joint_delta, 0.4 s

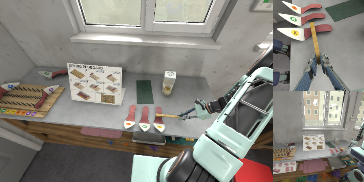R joints 39 55 -2 104 41 54 15, 406 -129 48, 6 63 -78, 100 -1 7, 13. Torso joints 403. Base. Head 6 49. Camera -3 143 757, 66 7 -75, 10 -99 0

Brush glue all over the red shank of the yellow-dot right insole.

R404577455304443638717496 B500500500 E499500
